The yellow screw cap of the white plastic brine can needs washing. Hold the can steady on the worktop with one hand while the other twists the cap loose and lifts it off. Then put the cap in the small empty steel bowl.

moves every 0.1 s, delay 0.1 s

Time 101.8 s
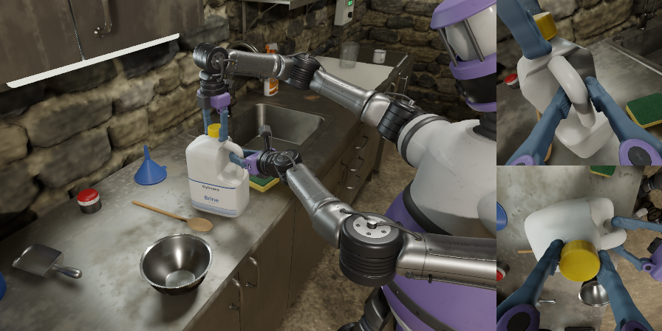C533 R478619474501600500572499430043e541587518 L491633472437527572575499566017e552610356

hold
hold
hold
hold
R500499501501498501500 L500503500
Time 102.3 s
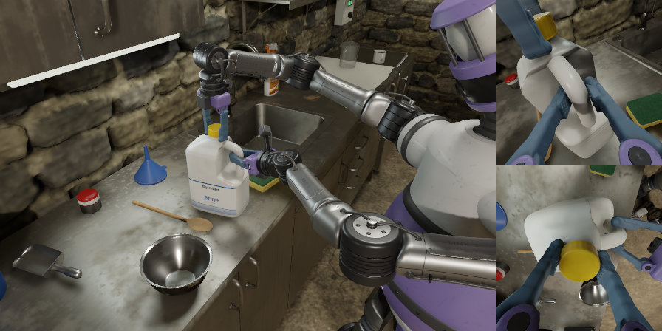C533 R478619474501600499572499430043e541587518 L491633472437527573575499566017e552610356

R501499502501495501500 L500506499
R501499503501488501500 L500507498
R501499505501481500500 L498507497499500500500
R500499506502476500500 L497507495
R500499507503473501500
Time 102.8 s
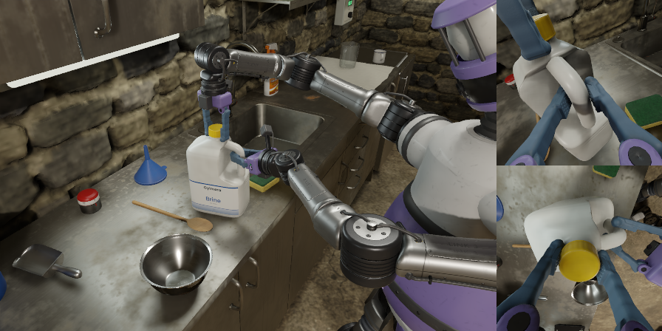C533 R478619474501600498580498439043e541588518 L492633472436526572574499567017e552612357

R499500507503468501500
R498500507503464501500
R497500508503459501500 L494507489
R497500509503454501500
R497501509503448501500 L495508488
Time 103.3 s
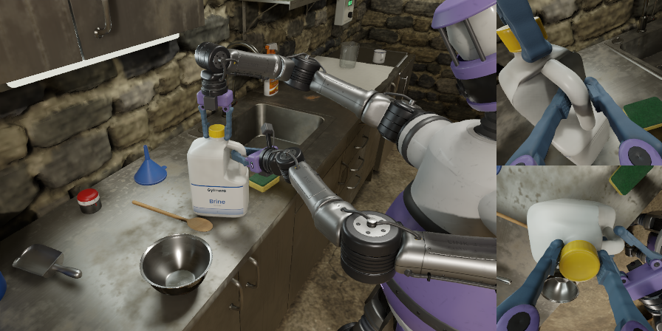C533 R479619472500600498598499481043e541588518 L492633474436526572574499567016e552612359

R498501509503444499500e499498499 L495508488
R498501508503443497500e498497497
R500501508504441496500
R500501508504441495500 L496508491
R499501508503442496500
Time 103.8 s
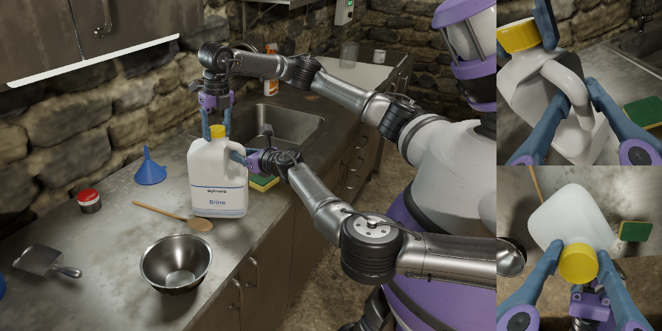C533 R478619472496600498574504567043e541589519 L493633474437526573575499566016e552612358

R499501508503443499500
R500501509504442500500
R500501510505441499500
R499501509505444499500e500497499
R500501508504446499500
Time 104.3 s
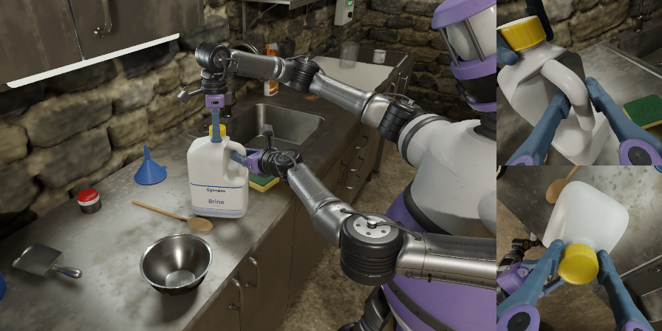C533 R478619472498600497490503599043e540590518 L493633474438525574576500564015e552611357

R499501506502447500500
R499501506502447500500
R499501506501448500500
R499501506501448499500
R498500506501447499500
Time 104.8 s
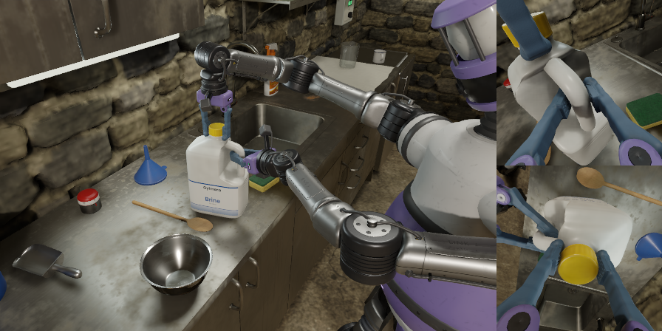C533 R478618473499600500406499534043e540590517 L491633473437526574576501565014e552611357

R499500506501446499500e500498500
R499500507501444498500e501497500
R498500507501444497500
R498500506502447498500
R498500507502448498500
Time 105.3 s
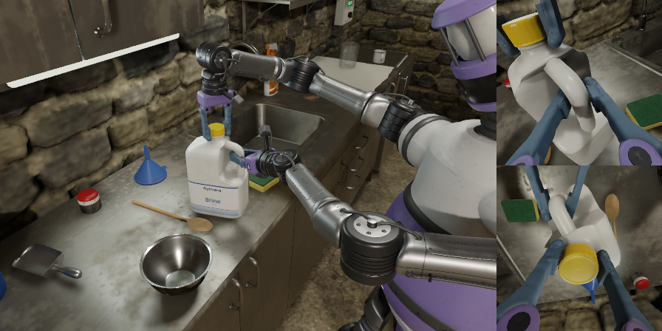C533 R478618473498600499421498438043e540590518 L491633473437526573576500565014e552611357

R498499507502449498500
R496499506502459500500
R497497505501471501500
R497496505501484500500e502493500
R497495505
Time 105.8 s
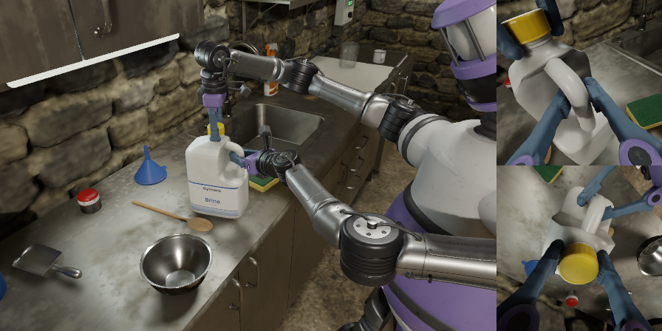C533 R479618473500600500488500401043e539591517 L491633472437525573576500565014e552611357

R497495504
hold
hold
hold
R499496501500500501500 L502506496
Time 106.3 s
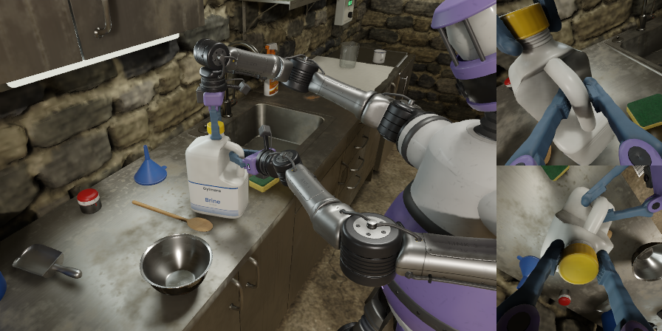C533 R479617473501600500497501400043e539589517 L491633472437526573576500565014e552611357

R500494498e502493500 L502504496
R500488498e502487498 L501502497
R499482497500502500500e499484494 L501501498499499500540
R497483489500508500500e497483490 L501500499
R494488478500516501500e493482485 L501499500
